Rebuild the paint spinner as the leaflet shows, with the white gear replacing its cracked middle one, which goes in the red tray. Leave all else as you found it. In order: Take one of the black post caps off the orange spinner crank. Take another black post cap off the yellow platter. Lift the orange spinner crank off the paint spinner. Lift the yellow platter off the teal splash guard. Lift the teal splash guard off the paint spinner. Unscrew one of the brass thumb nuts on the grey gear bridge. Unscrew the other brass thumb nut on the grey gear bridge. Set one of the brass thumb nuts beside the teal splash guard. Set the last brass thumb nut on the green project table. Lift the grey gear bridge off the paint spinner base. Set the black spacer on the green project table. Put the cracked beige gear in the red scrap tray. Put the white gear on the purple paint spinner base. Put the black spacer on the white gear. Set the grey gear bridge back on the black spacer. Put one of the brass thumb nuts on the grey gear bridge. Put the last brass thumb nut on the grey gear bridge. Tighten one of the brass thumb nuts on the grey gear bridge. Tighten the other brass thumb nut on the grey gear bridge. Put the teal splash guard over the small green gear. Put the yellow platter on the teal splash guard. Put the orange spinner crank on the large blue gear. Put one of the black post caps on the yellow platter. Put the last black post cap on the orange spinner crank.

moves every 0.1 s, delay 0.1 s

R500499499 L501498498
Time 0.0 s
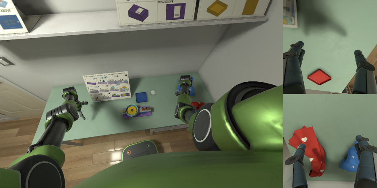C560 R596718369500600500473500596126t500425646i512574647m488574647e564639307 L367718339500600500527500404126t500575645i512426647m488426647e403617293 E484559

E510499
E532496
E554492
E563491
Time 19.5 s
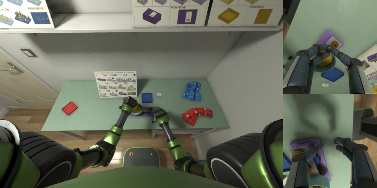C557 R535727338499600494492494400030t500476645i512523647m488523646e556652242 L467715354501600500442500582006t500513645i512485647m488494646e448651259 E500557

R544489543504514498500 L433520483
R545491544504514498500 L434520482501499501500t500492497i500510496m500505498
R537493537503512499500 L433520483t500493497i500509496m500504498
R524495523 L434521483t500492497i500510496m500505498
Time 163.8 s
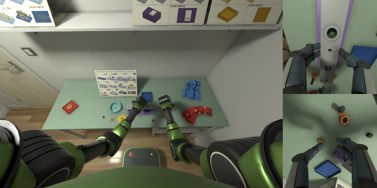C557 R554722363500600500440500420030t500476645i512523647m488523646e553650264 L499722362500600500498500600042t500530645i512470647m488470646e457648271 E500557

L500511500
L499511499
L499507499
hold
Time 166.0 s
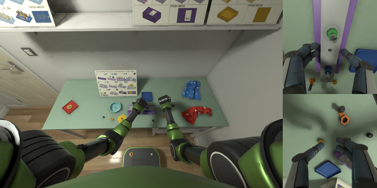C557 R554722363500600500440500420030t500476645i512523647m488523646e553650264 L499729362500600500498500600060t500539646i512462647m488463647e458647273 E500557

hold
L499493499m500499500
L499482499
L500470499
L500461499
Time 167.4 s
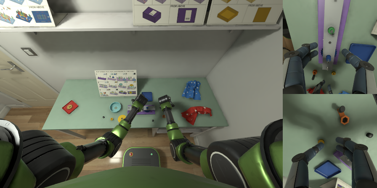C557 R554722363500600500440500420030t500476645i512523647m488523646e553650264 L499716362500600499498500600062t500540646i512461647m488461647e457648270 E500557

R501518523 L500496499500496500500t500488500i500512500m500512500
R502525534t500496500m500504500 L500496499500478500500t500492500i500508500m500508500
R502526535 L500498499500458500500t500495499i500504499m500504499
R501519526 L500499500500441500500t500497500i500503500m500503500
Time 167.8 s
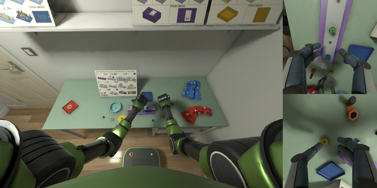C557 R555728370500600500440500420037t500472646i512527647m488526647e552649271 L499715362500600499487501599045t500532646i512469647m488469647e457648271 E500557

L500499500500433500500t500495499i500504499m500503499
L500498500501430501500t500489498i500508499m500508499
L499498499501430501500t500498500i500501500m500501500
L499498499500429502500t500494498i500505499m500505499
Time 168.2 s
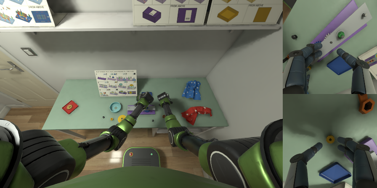C557 R555732375500600500440500420038t500472645i512527647m488527646e551646279 L499715362502600499425502566034t500525644i512474646m488474646e464645278 E500557

L499498499500429501500t500504501i500499501m500499501
L499498500499429501500
L498498500499430501500m500498501
L498498500499430501500
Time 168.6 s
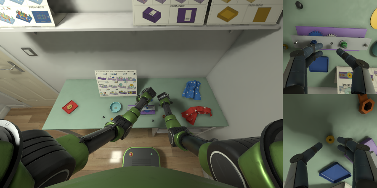C557 R555732375500600500440500420038t500472645i512527647m488527646e551646279 L499715362502600501400502494036t500527645i512473647m488474646e471637290 E500557

L498498499499430501500
L498498498499429500500
L498498498499429500500
L498498498499429500500
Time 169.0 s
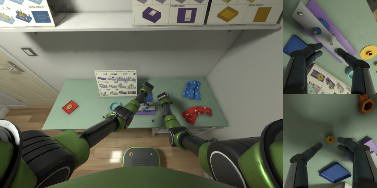C557 R555732375500600500440500420038t500472645i512527647m488527646e551646279 L499715362500600502433501426037t500528645i512473647m488473647e473629301 E500557

L498498499499429500500
L498498498499429499500
L498499498499429499500
L498499498500429499500
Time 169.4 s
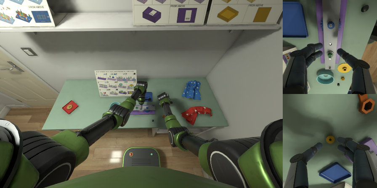C557 R555732375500600500440500420038t500472645i512527647m488527646e551646279 L499715362499600501504501400037t500528645i512473647m488473647e468629304 E500557

L499499498500429499500
L499499498500429499500
L499499498500429498500
L500499498500430498500
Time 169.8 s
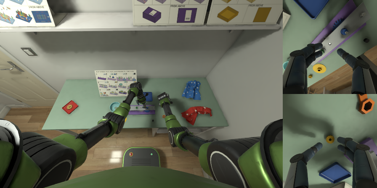C557 R555732375500600500440500420038t500472645i512527647m488527646e552646279 L499715362498600501573502431037t500528645i512473647m488473647e461637296 E500557

L496499496500432499500
L480498491500443499500
L460499484501456499500
L444500479501467499500
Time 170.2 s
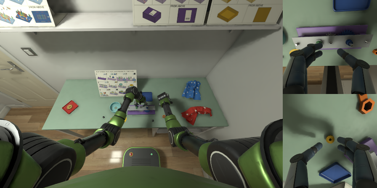C557 R555732375500600500440500420038t500472645i512527647m488527646e551646279 L496715361499600499600501495037t500528645i512473647m488473647e455644282 E500557

L436501477501472500500
L434503476501474500500
L434506476501475500500
L434510476500475501500
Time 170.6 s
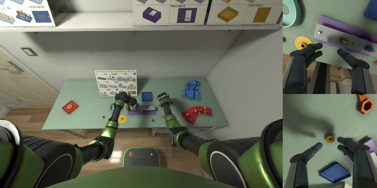C557 R555732375500600500440500420038t500472645i512527647m488527646e552646279 L477715354500600500596500527037t500528645i512473647m488473647e447650266 E500557

L434514476500475501500
L434518476500476501500
L435521476500476501500
L435523476500476501500
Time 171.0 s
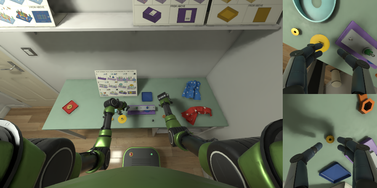C557 R555732375500600500440500420038t500472645i512527647m488527646e552646280 L455720347500600500585500552037t500528645i512473647m488473647e444652254 E500557

L436525476500476501500
L436526476500476501500
L440525477500477501500
L456518484500483501500
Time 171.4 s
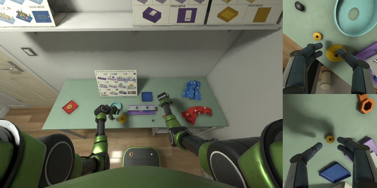C557 R555732375500600500440500420038t500472645i512527647m488527646e552646280 L435728340501600500569500573037t500528645i512473647m488473647e445652247 E500557

L475511490
L490504496
hold
hold
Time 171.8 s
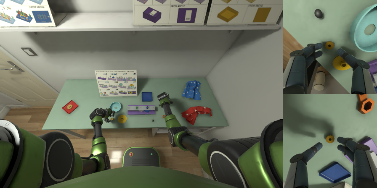C557 R555732375500600500440501420038t500472645i512527647m488527646e552646280 L426731337500600500560500580037t500528645i512473647m488473647e445652245 E500557

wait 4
R501500499 L501499500
hold
hold
hold
R501509499 L500509499
R501518499 L500518499
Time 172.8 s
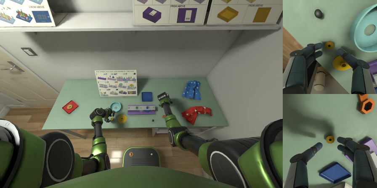C557 R555732375500600500440501420038t500472645i512527647m488527646e552646280 L426731337500600500560500580037t500528645i512473647m488473647e445652245 E500557

R501522499 L501522499
R500519499 L500519500
R500511500 L500512499
L500506499
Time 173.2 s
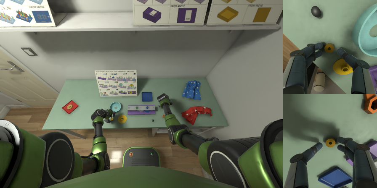C557 R555738375500600500440500420038t500472645i512527647m488527646e552645283 L427737337500600499560501580037t500528645i512473647m488473647e445652247 E500557

hold
hold
hold
Rt500505500i500494500m500496500 Lt500496500i500505500m500505500
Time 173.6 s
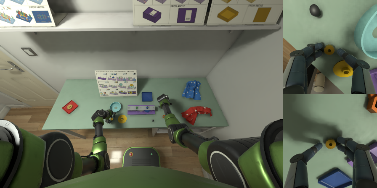C557 R555739375500600500440501420038t500472645i512527647m488527646e552645284 L427739337500600500560500580037t500528645i512473647m488473647e444652248 E500557

hold
Rm500496500 Lt500496500i500505500m500505500
Rt500505500i500494499m500496500 Lt500496500i500505500m500505500
Rt500504500i500494499m500496500 Lt500496500i500505500m500505500
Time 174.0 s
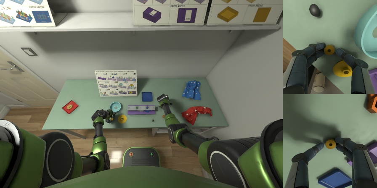C557 R555739375500600500440501420029t500476645i512522647m488524646e552645284 L427739337500600500560500580029t500524645i512477647m488478647e444652248 E500557

Rt500504500i500495500m500496500 Lt500496500i500505500m500505500
Rt500504500i500495500m500496500 Lt500496500i500506500m500505500
Rt500499500i500501500m500496500 Lt500496500i500503500m500505500
Rt500499500m500496500 Lt500500501i500501499m500501500
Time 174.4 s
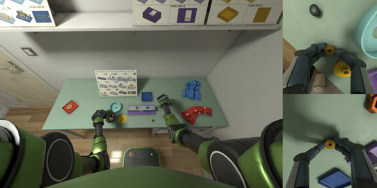C557 R555739375500600500440501420022t500480645i512518647m488519646e552645284 L427739337500600500560500580021t500520645i512482647m488482647e444652248 E500557

Rm500496501 Lt500495498i500505498m500504498
Rt500501500i500499500m500501500 Lt500490496i500509497m500507497
Rt500505499i500496499m500498499 Lt500487494i500511496m500510496
Rt500507498i500495499m500496498 Lt500488495
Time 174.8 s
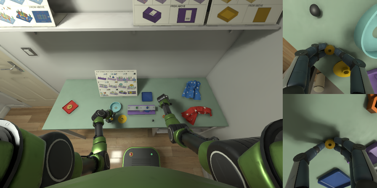C557 R555739375500600500440501420022t500478646i512519647m488517647e552645284 L427739337500600499560500580019t500519645i512483647m488484646e444652248 E500557

Li500511496
R500497499t500506498i500494498m500495498 L500496500
R500493499t500507498i500493498m500494498 L500490500
R498484498m500493498 L506482503
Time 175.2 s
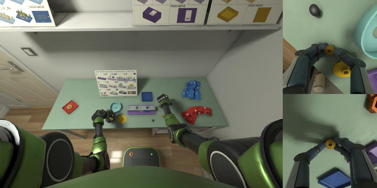C557 R555739375500600500440501420019t500481645i512518646m488517646e552645283 L427739337500600500560500580018t500518644i512483647m488484646e444652248 E500557

R493473496t500508497i500492498m500493498 L517473508
R485463492t500509497 L530468516
R475458487m500493498 L542469523
R466459483t500510497i500492497m500492498 L550471528
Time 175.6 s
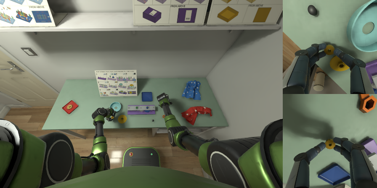C557 R553732374500600501440501420018t500481645i512517647m488516646e551646279 L431732339500600500560500580018t500518644i512483647m488484646e445652246 E500557

R459462480t500511496i500490496m500491497 L555473531
R454470478t500512496 L557474533
R450479476 L558476533
R456488478 L558479533
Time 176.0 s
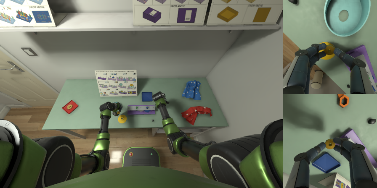C557 R542720369501600501440501420018t500481645i512517646m488516646e549649271 L447723349499600499560501580018t500518644i512483647m488484646e444652251 E500557

R471493485 L559483533
L550488527
L533492517
R499500499500500501500
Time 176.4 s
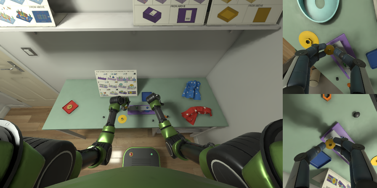C557 R531717364501600501440501420018t500481645i512517646m488516646e548649268 L465718360499600499560501580018t500518644i512483647m488484646e446651261 E500557

L506498502
hold
hold
R500499499
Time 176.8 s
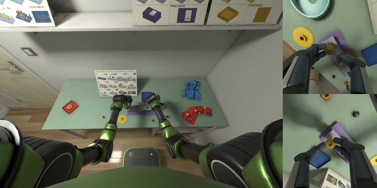C557 R530717363500600501440500420018t500481645i512517646m488516646e548649268 L469717362500600499560501580018t500518644i512483647m488484646e446650263 E500557

R500503498 L500503499
R500509497 L499509499
R500514496 L499514498
R500516497 L499516498
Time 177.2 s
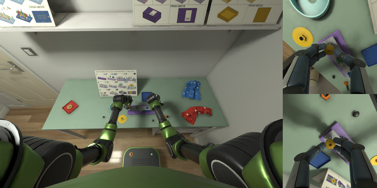C557 R530718363500600501440500420018t500481645i512517646m488516646e548649268 L469718362500600499560500580018t500518644i512483647m488484646e446650263 E500557

R500514498 L499515498
R500512499 L499513499
R500509499 L500510499
hold
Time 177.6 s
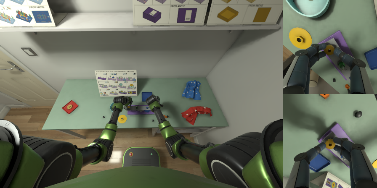C557 R530723363500600501440500420018t500481645i512517646m488516646e548649268 L469723362500600499560501580018t500518644i512483647m488484646e446650264 E500557

hold
hold
hold
R500499498500521500500 L500500498500521500500
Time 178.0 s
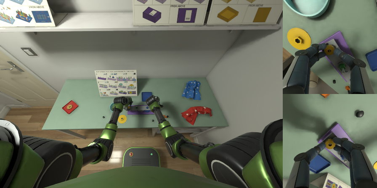C557 R530725363500600501440500420018t500481645i512516646m488516646e547649268 L469725362500600499560501580018t500519644i512483646m488484646e446650264 E500557

R500500498500542500500 L500500498500542500500
R499500499500561500500 L500500498500561500500
R499499499500570500500 L500500499500570499500
R499499499500574499500 L500500499500574499500
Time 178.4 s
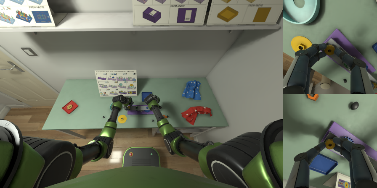C557 R530725363499600501417500444018t500481645i512516646m488516646e545648274 L468725361498600499583502555018t500519644i512483646m488485646e446650268 E500557

R499499499499576499500 L500499499500575499500
R499499499499577499500 L500499499500576499500
R500499499499577499500 L500499500499576499500
R500499499499576500500 L500499500498576499500
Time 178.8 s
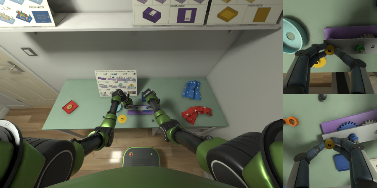C557 R530725363499600501403499522018t500480645i512515646m488515646e540641289 L468725361498600501597502478018t500519644i512483646m488485646e446646281 E500557

R500499499498576500500 L500499500498576500500
R499499499498576500500 L500499500498576500500
R499498499498577500500 L500499499499576500500
R499499499499577501500 L500499499499576500500
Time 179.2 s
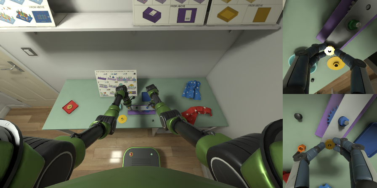C557 R530725363501600501451499587018t500480645i512515646m488515646e541634301 L468725362500600502549502413018t500519644i512484646m488485646e450639295 E500557

R500499499499577501500 L500499500499576501500
R499499499500577501500 L501499500499576501500
R499499499500577501500 L501499500500577502500
R499499499500577502500 L501499500500577502500
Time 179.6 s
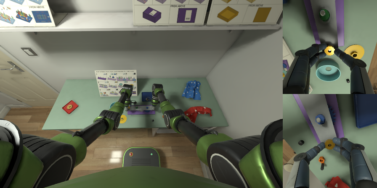C557 R530725363502600500531499595018t500480645i512515646m488515646e547635300 L468725361501600501469502405018t500519644i512484646m488485646e455636299 E500557

R500499500500577502500 L501500499500577502500
R500499500500577502500 L501500499500577501500
R499499500500577502500 L501500499501577501500
R500499500501577502500 L501499499501577501500
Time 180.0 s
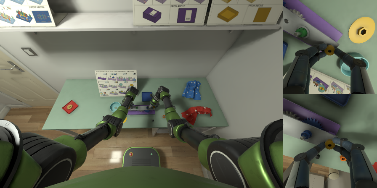C557 R530725363501600499591499541018t500480645i512515646m488515646e552643288 L468725362502600500409502459018t500519644i512484646m488485646e458640291 E500557

R500499499501577501500 L501499499502576501500
R500499499501576501500 L501499499502576501500
R500499499502574501500 L501500499502574501500
R499499500502558501500 L500499499502558501500
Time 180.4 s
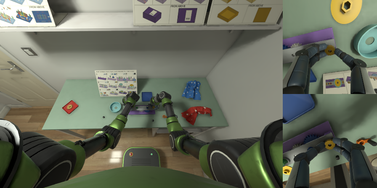C557 R530725363501600498591498460018t500480645i512515646m488515646e553648273 L468725362502600498408503540018t500520644i512484646m488485646e455646277 E500557

R499498500503535501500 L500499499503536501500
hold
R500499500
R500499500501502500500
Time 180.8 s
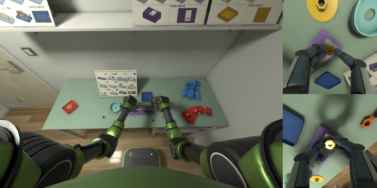C557 R530725363499600500561500421018t500481645i512516646m488516646e552650265 L468725362500600499439501579018t500520644i512484646m488485646e451649269 E500557

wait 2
Rt500511496i500492498m500493498 Lt500489497i500508498m500507498
Rt500505498i500496499m500497499 Lt500495499i500504499m500503499
Rt500499500i500500499m500501500 Lt500501500i500499500m500499500
Rt500498500i500501500m500501500 Lt500502500i500499500m500498500
